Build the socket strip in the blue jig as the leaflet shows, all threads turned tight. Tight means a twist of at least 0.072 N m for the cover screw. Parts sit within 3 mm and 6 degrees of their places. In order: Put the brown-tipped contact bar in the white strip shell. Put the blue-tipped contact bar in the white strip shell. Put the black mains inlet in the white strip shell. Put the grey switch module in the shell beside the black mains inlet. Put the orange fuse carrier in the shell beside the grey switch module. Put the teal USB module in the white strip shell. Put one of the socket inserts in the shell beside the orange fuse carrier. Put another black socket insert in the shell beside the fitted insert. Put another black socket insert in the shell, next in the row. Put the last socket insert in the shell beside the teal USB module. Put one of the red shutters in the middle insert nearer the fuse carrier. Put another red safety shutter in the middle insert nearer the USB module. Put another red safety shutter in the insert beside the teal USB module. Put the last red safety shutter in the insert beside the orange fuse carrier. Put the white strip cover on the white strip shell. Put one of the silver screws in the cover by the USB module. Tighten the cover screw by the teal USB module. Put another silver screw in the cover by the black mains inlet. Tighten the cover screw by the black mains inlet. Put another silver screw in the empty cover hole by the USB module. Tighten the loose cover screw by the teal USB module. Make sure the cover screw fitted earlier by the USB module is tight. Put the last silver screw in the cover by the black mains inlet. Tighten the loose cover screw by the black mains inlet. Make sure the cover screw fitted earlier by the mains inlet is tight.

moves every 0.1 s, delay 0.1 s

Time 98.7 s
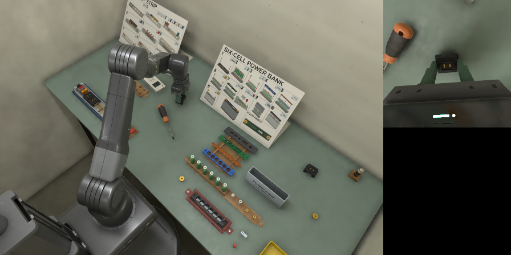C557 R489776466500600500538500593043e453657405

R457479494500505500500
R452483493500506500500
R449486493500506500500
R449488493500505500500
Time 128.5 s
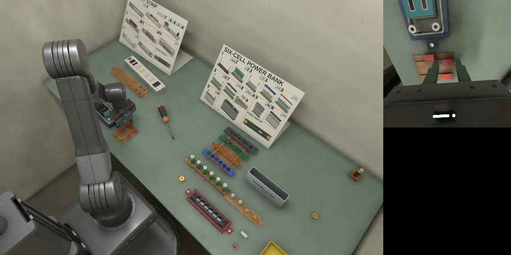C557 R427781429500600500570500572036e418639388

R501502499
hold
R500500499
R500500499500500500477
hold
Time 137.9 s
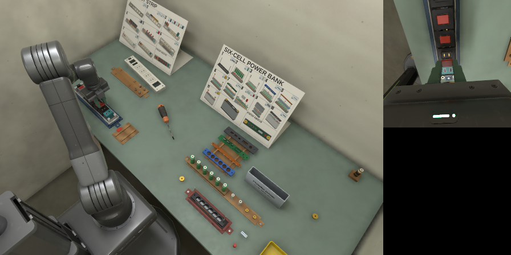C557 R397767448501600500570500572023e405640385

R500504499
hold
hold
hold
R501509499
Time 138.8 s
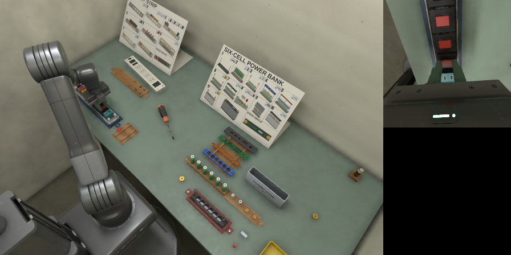C557 R397774449500600500570500572023e403643390

R500504499
R500502499
hold
hold
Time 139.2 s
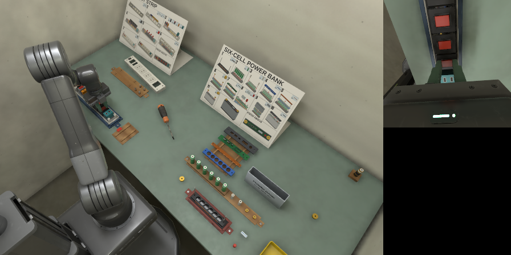C557 R397776449500600500570500572023e402644391

R500499499500500500510
R500499499500500500509
hold
hold
R501496499
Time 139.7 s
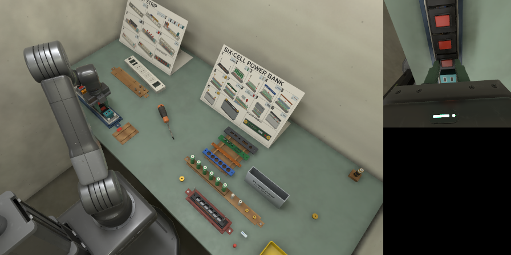C557 R397775448500600500570500572032e402644391

R501490499
R505487494
R512490486
R521494475500501500500
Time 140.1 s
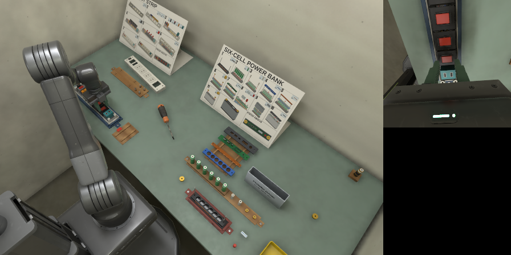C557 R397772448500600500570500572032e403642389

R529498466500502500500
R533503461
R534507461500501500500
R529509466499502500500
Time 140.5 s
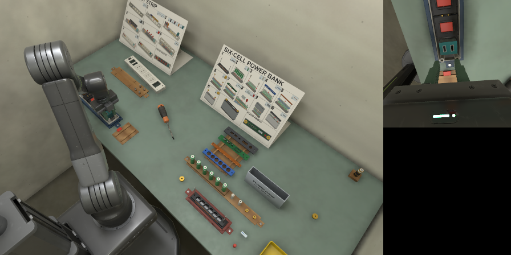C557 R410772433500600500571500570032e409636382

R521511475
R512512485
R505511493500500500500
R502507498
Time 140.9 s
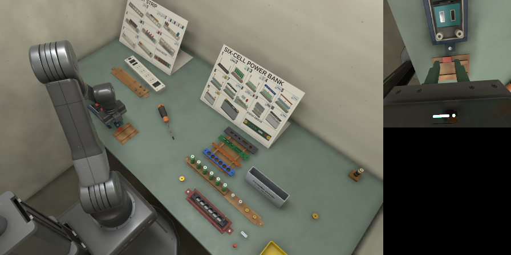C557 R418776424500600500572500569032e413635382

hold
hold
R500500499
R500500499
R499504500
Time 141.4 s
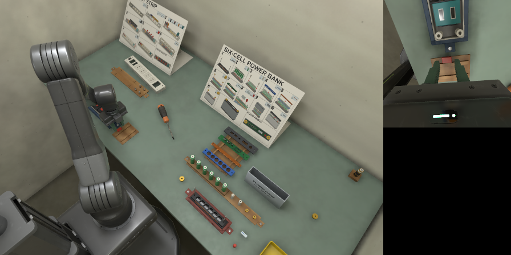C557 R418778424500600500572500569032e412637383

R498510501
R498512501
R499509501
hold
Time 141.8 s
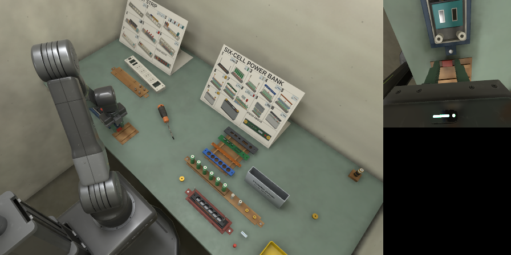C557 R417782424500600500572500569032e411639386

R501501499
hold
R500500499500500500481
R500500499
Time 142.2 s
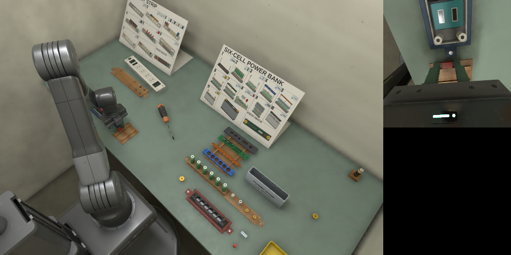C557 R417783424500600500572500569032e411640388

hold
hold
hold
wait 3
R500490499
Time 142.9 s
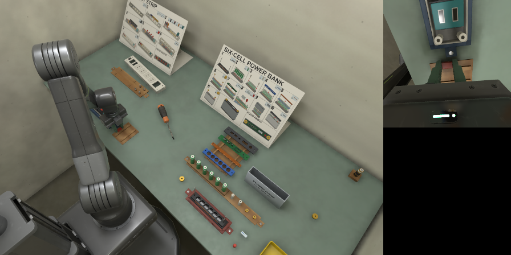C557 R417783424500600500572500569023e411640388

R499481501
R494476506
R486476514
R477478524
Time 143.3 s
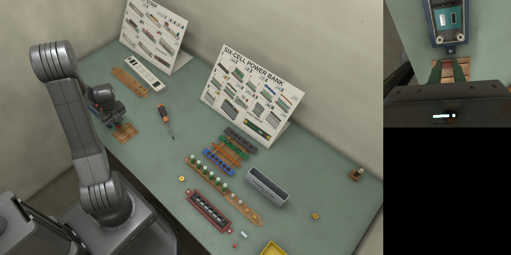C557 R416777425500600500572500569023e412636383

R470481532500499500500
R466485536
R465487537500499500500
R465490537
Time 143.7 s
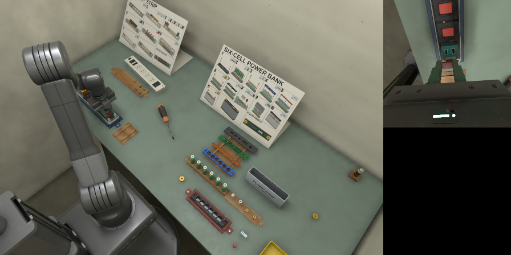C557 R404769438500600499572500570023e408637382

R465492537
R464494538501499501500
R464495538
R466497535500499500500
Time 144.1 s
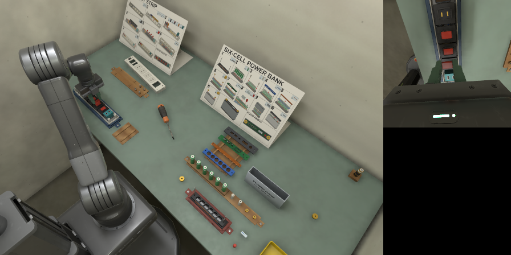C557 R389765455500600500571500571023e401643388

R469500532500499500500
R476504525
R484508517
R492509508
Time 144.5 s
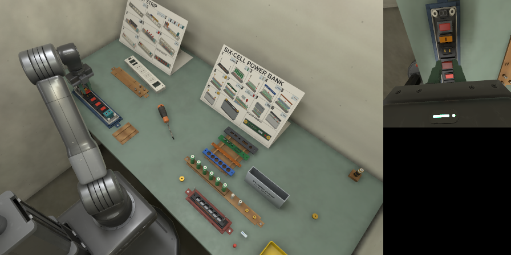C557 R377765467501600499570500571023e394652396

R498508502
R501504500
hold
hold
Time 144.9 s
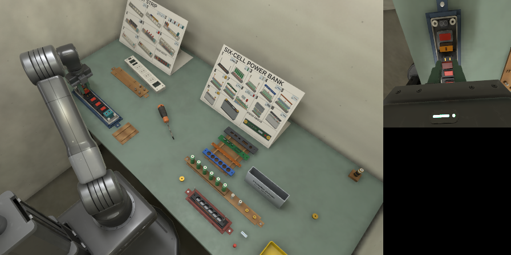C557 R374769471500600500570500571023e392655398

hold
R500508499
R501516499
R501515500
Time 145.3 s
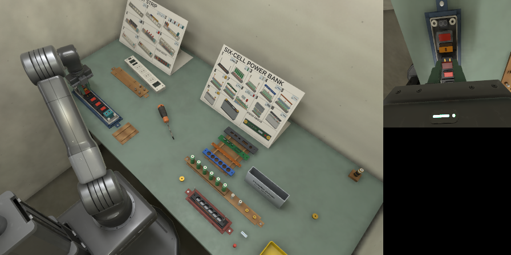C557 R374771471500600499570500571023e392656399

R501507500
R500504499
R500503499
R500502499
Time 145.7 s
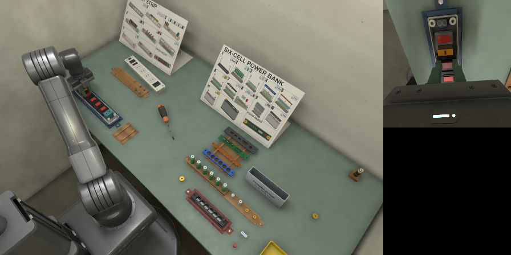C557 R374775471500600500570500571023e391658401

hold
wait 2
R501499499500500500510
R501499499500500500509
hold
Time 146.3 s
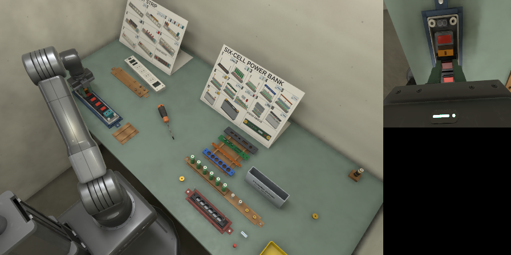C557 R374776471500600499570500571023e391658401

hold
R500496499
R500490499
R505485502500500500540
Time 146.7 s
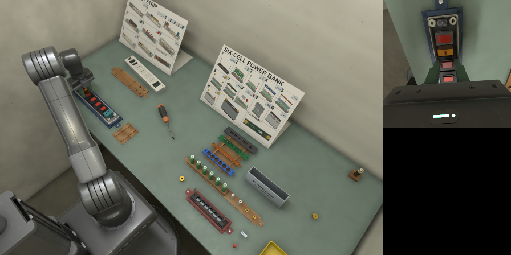C557 R374775471500600499570500571032e391658401

R514484508500500500540
R525486515500501500540
R535489522500501500539
R543493526500502500500
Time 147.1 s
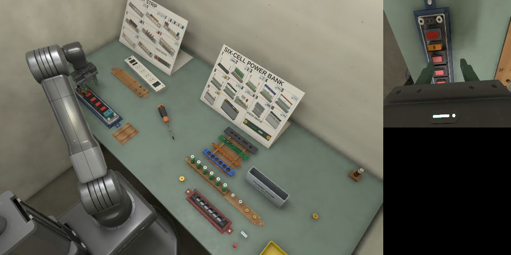C557 R381769475500600499571500571068e395656401

R546495528
R547496528501502500500
R547498528501502500500
R547499529
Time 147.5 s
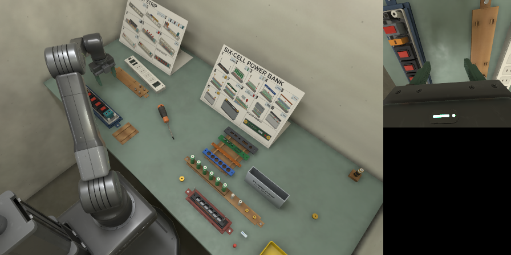C557 R401767488500600500572500569074e404660407

R546501529500502500500
R546501528
R546502528501502500500
R545504527
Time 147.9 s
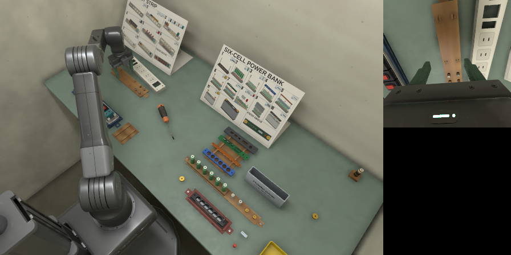C557 R420767500500600499574501567074e415668416

R543507526500502499500
R536510522
R525512515501501500500
R515511508
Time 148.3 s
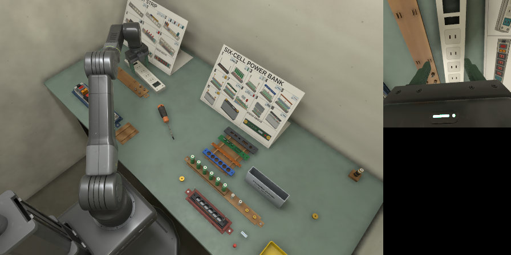C557 R436771510500600499575501566074e424680424

R506509502
R501506499
R500502499
hold
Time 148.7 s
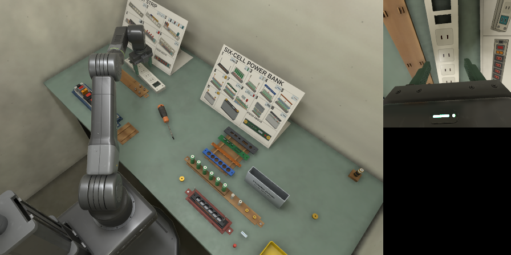C557 R440775512500600500576500565074e426685426

R500499499
hold
hold
hold
R499498498
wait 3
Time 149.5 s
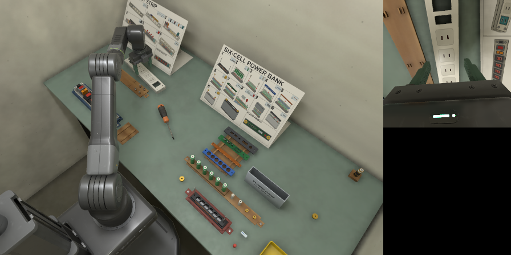C557 R439775512500600500576500565074e426685426

R500507498
R500513498
R500514498
R500510499
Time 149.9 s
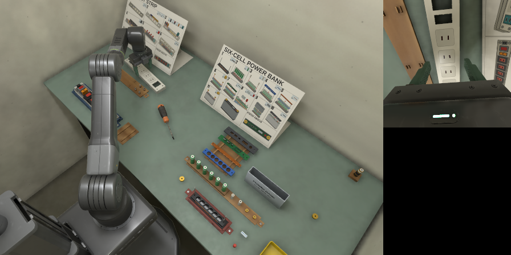C557 R439778512500600500576500565074e426686426

R500509499
R500508499
hold
R500500498
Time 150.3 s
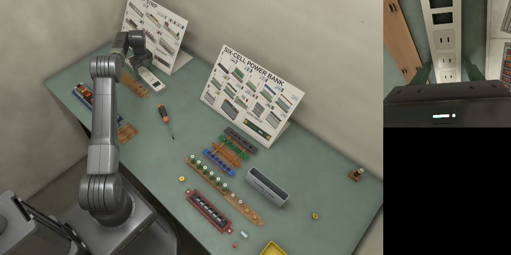C557 R439783512500600500576500565074e426688427

R500499498500500500473
R500499499
hold
hold
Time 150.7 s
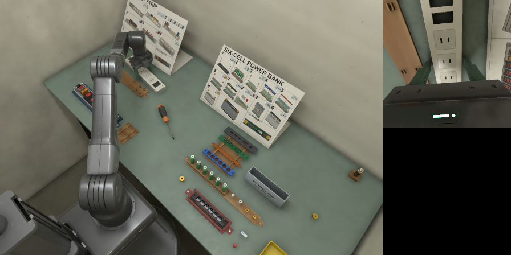C557 R439783512500600500576500565074e426689427

hold
hold
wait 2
R500496498
R500492498
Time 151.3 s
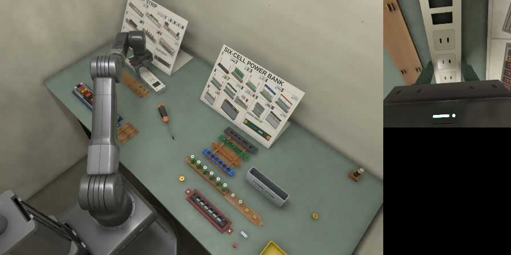C557 R439783512500600500576500565058e426689427

R497486496
R492481492
R482476483500499500500
R473474474500498500500
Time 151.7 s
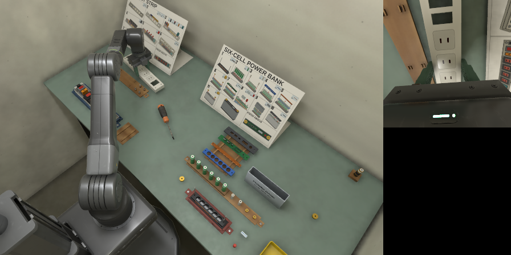C557 R437777510500600500576500565058e425684426

R465476467500498500500
R462480463500498500500
R460483462500498500500
R459485461499497500500
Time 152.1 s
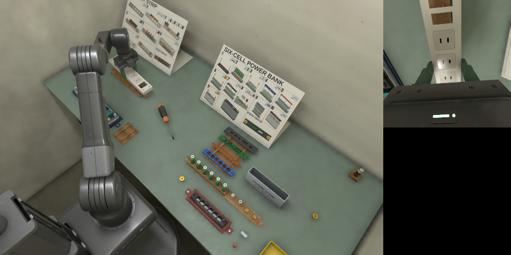C557 R424769498500600501574500567058e418667416

R458487461
R458490461500498500500
R459493462500498500500
R462496464500498500500
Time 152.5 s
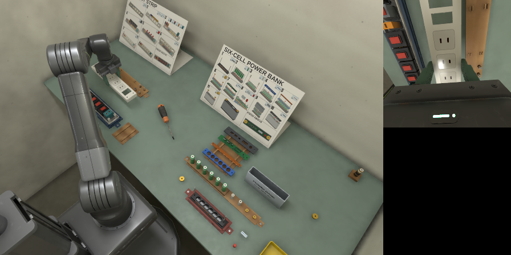C557 R406764482500600500572499570058e409655404

R471501471
R480505480499499501500
R490508490499499501500
R497508497
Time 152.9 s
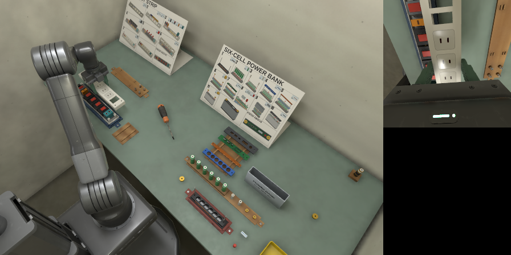C557 R393764470500600500570500571058e403649397

R500505499
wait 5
R501499499
hold
hold
hold
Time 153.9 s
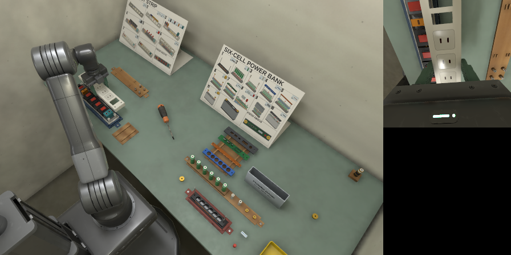C557 R393767470500600500570500572058e402650398

R494500493
R488501486
R485502482
R486503483
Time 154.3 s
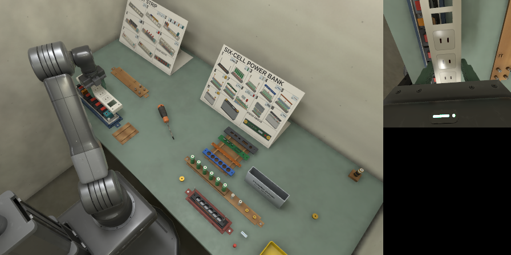C557 R390768467500600500570500572058e401650396

R487504485
R490504488
R494503493
R498502497
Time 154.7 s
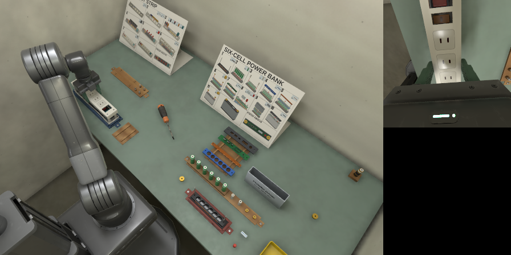C557 R384770461500600500570500572058e398648394

R501504499
R501505499
R501506499
R500506499
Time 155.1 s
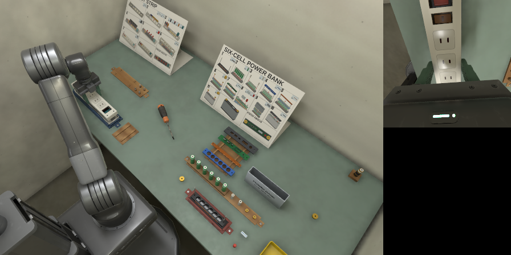C557 R384772461500600500570500572058e397649394

R500506499
R500506499
R501506499
R501506499
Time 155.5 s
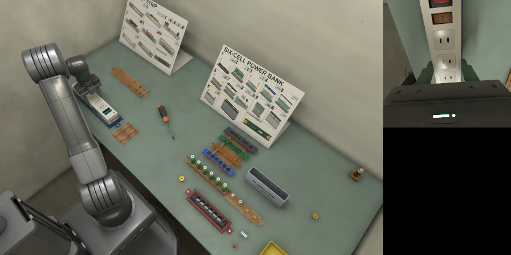C557 R384775461500600500570500572058e396651396

R501506500
R500506500
hold
hold
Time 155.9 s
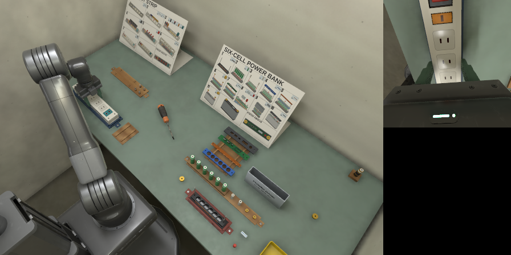C557 R384777461500600500570500572058e396652397

R501497498
R501492498
R500492499
R500496499500499500500
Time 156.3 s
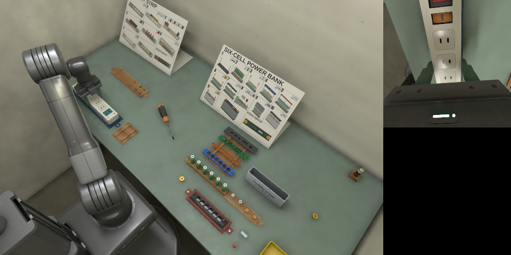C557 R384775461500600500570500572058e396651396

hold
R500500499
R500502499
R501504499
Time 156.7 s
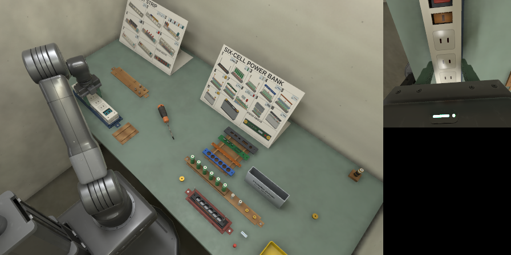C557 R384775460500600500569500572058e396651396

R501505499
R501505499
hold
hold
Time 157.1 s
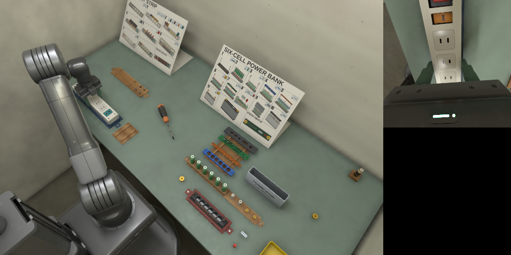C557 R384777461500600500569500572058e396652397

R500498499
R500494499
R501493500
R501496500500501500500
hold
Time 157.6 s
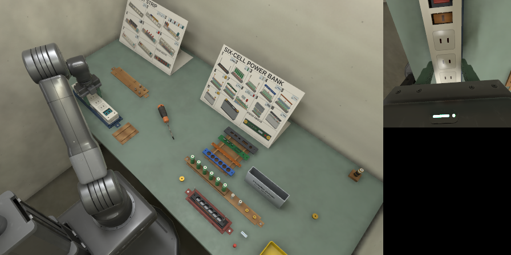C557 R384775461500600500569500572058e396651396

R501500499
R501502499
R501504499
R500505499
